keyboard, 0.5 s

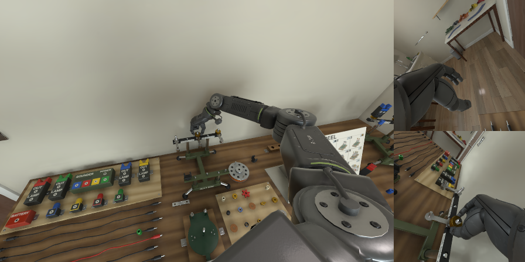R 3 516 531, 0 100 -3, -100 0 4, 13, tips 12 20 104, 12 55 105, 6 37 53, -9 35 47, -18 35 43. L -800 432 -71, 0 100 -1, 82 0 57, 44, tips 12 -11 105, 20 -67 105, 6 -68 105, -8 -34 55, -18 -33 50. Base. Head -30 43. Camera 1541, 0 68 73, 100 0 0

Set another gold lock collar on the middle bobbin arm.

R> f1 e42 l2 x13 thumb 2 5 -2 index 1 -3 -2 ring 0 1 -1
